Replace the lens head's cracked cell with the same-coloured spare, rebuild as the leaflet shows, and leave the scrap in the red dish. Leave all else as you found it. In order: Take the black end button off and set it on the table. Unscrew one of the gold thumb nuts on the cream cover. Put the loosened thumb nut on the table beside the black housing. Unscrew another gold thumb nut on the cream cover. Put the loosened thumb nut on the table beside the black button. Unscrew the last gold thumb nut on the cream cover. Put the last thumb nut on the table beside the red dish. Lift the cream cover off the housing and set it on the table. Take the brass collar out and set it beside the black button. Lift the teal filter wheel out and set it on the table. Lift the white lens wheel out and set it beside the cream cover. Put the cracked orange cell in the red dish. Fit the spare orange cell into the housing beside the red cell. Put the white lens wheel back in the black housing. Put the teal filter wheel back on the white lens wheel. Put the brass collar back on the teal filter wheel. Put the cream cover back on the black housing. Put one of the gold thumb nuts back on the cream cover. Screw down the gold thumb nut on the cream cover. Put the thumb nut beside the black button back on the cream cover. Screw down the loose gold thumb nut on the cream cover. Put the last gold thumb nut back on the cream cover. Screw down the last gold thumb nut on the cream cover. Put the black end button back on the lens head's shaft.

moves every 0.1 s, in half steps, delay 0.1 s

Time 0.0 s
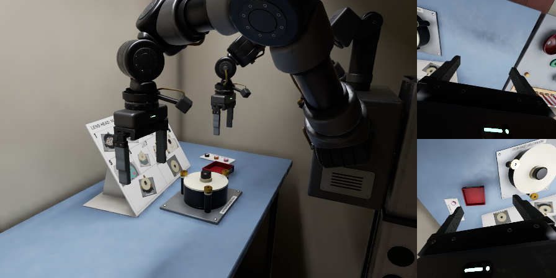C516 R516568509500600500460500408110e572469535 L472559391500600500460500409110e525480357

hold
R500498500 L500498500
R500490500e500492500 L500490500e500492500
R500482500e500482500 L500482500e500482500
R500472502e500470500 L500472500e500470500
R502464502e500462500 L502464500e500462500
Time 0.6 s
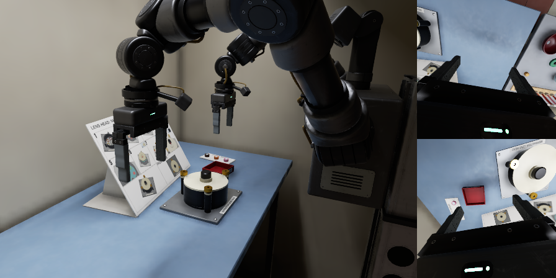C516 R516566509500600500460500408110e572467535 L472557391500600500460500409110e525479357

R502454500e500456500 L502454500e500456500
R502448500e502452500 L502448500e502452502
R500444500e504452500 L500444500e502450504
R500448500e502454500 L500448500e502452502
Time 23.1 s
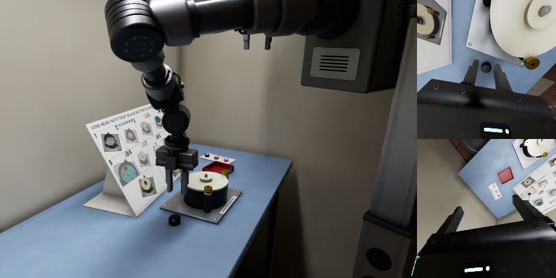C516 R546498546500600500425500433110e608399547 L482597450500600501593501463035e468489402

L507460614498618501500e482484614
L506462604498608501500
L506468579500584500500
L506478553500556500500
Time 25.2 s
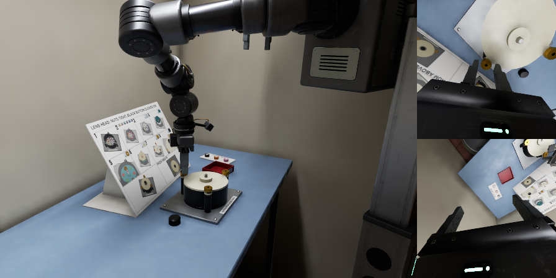C516 R546498547500600500425500433110e608399547 L484595477500600500521500402035e464488432

hold
hold
L500500500500500500465
L500500500
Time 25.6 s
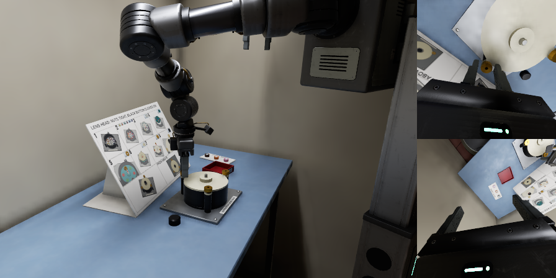C516 R546498547500600500425500433110e608399547 L484597477500600500521500402035e464490433

hold
hold
hold
hold
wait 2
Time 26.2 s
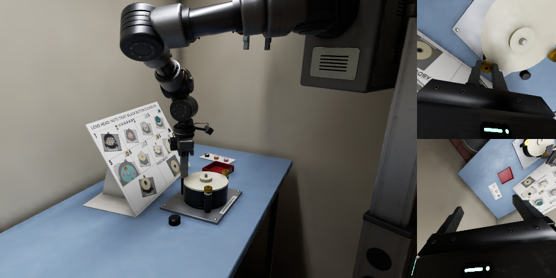C516 R546498547500600500425500433110e608399547 L484597477500600500521500402024e464490433

L500500500500450500500
L500500500500402500500e500506491
L500500500502378499500
L500500500502376499500
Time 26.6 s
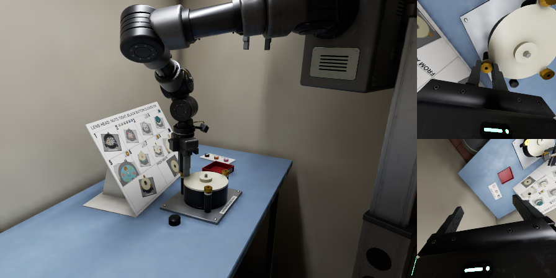C516 R546498547500600500425500433110e608399547 L484597477500600500560500420024e464491432

L500500500502374499500
L500500500500374500500e501508493
L500500500500374500500
L502500499500374500500
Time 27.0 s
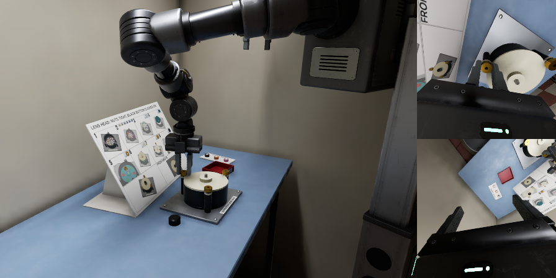C516 R546498547500600500425500433110e608399547 L484597477500600500600500494024e465494430

L502500499500374500500
L502500499500374500500
L502500499500374500500e502508495
L503500501502374499500
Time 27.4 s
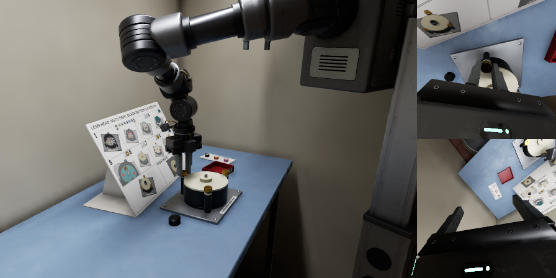C516 R546498547500600500425500433110e608399547 L484597477500600500568500573024e465496428

L503500501502376499500
L503500501502374499500
L503500501502374499500
L503500501502374499500e502506495
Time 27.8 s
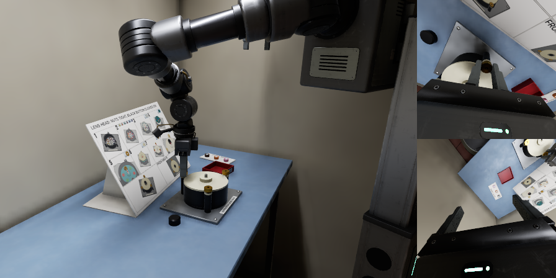C516 R546498547500600500425500433110e608399547 L484597477499600500488500599024e466499427

L503500501502376499500
L503500501502374499500
L503500501502374499500
L503500501502374499500
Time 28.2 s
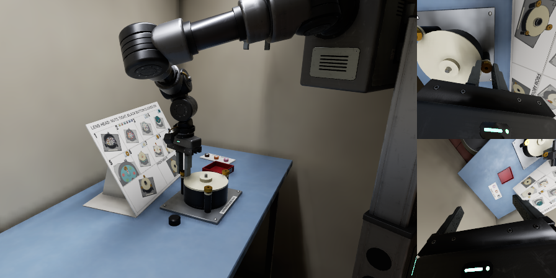C516 R546498547500600500425500433110e608399547 L484597477499600500416500554024e467500426

L501500502502374499500
L501500502502374499500e502508492
L501500502502374499500
L501500502500382500500
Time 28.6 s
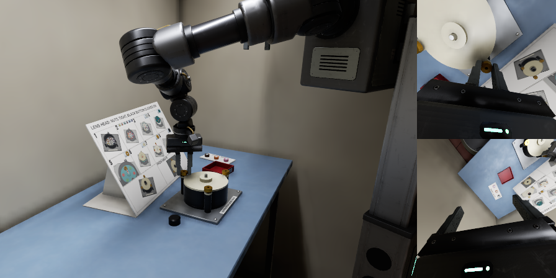C516 R546498547500600500425500433110e608399547 L484597477500600500404500470024e467503424

L501500502500422500500
L501500502500468500510
L501500502502494499509
hold
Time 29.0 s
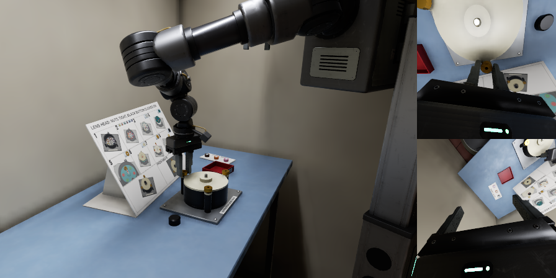C516 R546498547500600500425500433110e608399547 L484597477500600500427500431033e468505424

L500498500500500500500
L500498500500508500500
L500500500500548500500
L500500500500592500500e497488506
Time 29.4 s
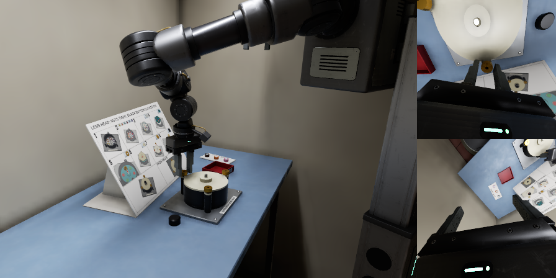C516 R546498547500600500425500433110e608399547 L484597477500600500424500435033e468505424

L500500500501618502500
L500500500501624502500
L502500499498626501500
L500498500498624501500e495486512
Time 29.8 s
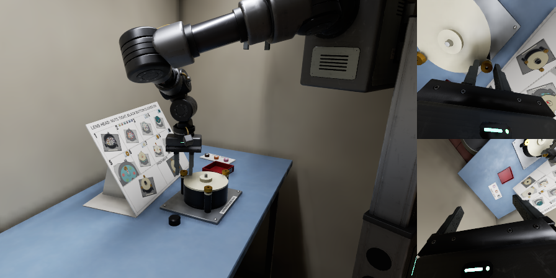C516 R546498547500600500425500433110e608399548 L484597477500600501402500520033e467502425

L500500500500624500500
L500500500500626500500
L502500499500626500500
L502500499501624502500
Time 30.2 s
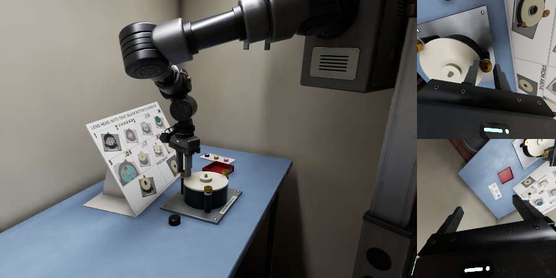C516 R546498547500600500425500433110e608399547 L484597477500600500443500582033e467500426

L500498500501624502500e496484509
L500498500500624500500
L500498500498624501500
L500500500500624500500
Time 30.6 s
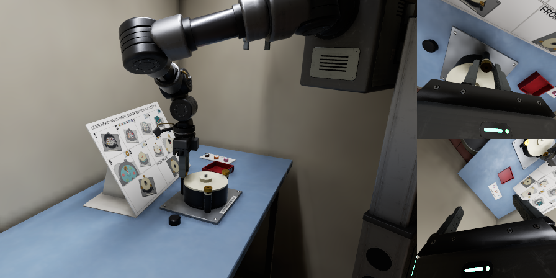C516 R546498547500600500425500433110e608399547 L484597477500600500526500597033e466498427

L500500500500624500500
L500500500500624500500e497484511
L500500500501624502500
L500500500501624502500
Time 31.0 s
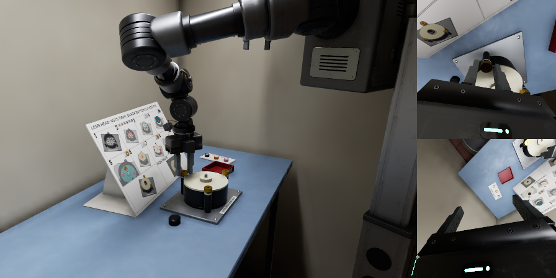C516 R546498547500600500425500433110e608399547 L484597477500600500590500543033e465496429

L502500499500624500500
L501498502500624500500
L500498500500624500500e498484513
L500500500500624500500
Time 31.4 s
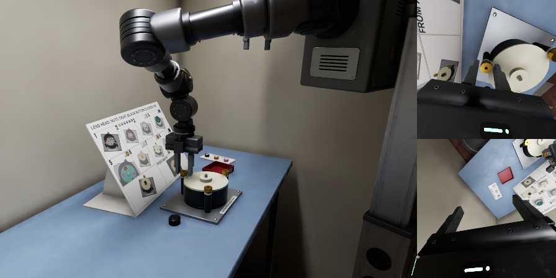C516 R546498547500600500425500433110e608399547 L484597477500600501591500459033e465493430

L500500500498624501500
L500500500500616500467
L500500500500576500500
L500500500500532500500
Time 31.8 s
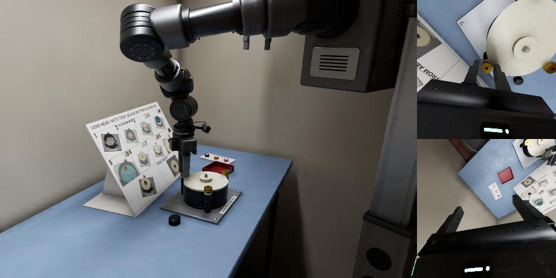C516 R546498547500600500425500433110e608399547 L484597477500600500533500406029e464491432

hold
hold
hold
L501500502500452500500
L501500502500404500500e501506497
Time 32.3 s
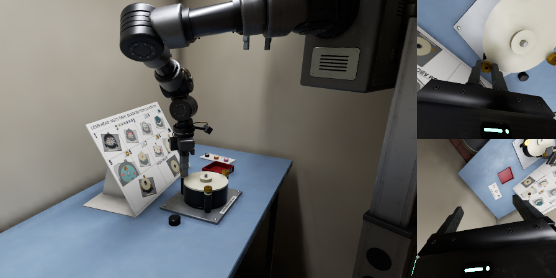C516 R546498547500600500425500433110e608399547 L484597477500600500529500404023e464491432

L501500502500376500500
L501500502500374500500
L500500500500374500500
L500500500502374499500
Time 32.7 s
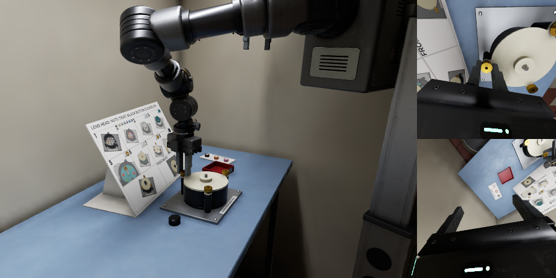C516 R546498547500600500425500433110e608399547 L484597477500600500585500448023e465492431

L501500502502374499500e501510490
L501500502500374500500
L501500502500374500500
L501500502500374500500
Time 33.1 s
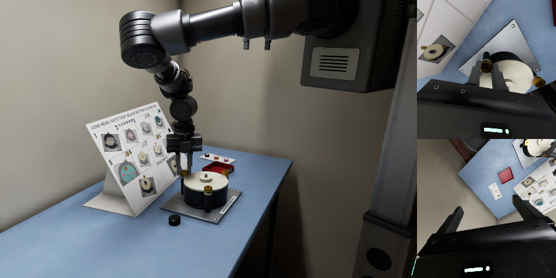C516 R546498547500600500425500433110e608399547 L484597477500600500595500532023e465495429

L503500501500374500500
L503500501502374499500e503508494
L503500501502374499500
L503500501502374499500
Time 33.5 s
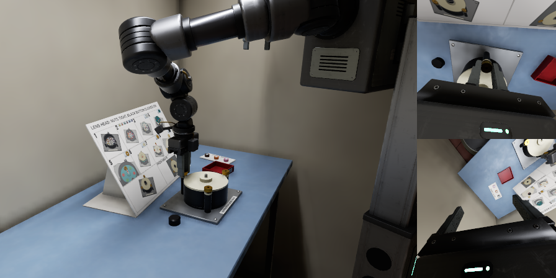C516 R546498547500600500425500433110e608399548 L484597477500600500526500597023e466498427

L503500501502374499500
L503500501502374499500
L503500501502372499500e502508495
L501500502502374499500
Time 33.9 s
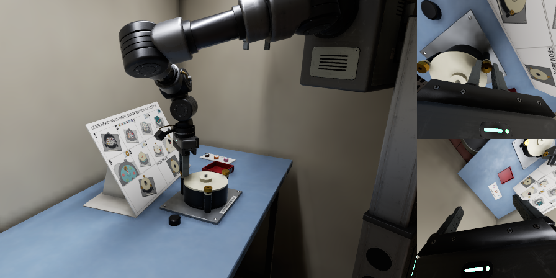C516 R546498547500600500425500433110e608399548 L484597477500600500442500582023e467500426

L501500502502374499500
L501500502502374499500
L501500502502374499500
L501500502502374499500e504510495
